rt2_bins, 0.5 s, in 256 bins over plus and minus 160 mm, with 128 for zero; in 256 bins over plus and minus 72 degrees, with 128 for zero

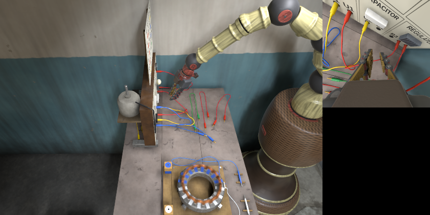R 736 -148 101, 36 -12 -92, 44 -85 28, 23. Base. Camera 764 782 984, 3 -68 -73, -100 -1 -3

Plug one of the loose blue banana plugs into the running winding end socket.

0 56 199 121 129 134 198 211 128 128 128
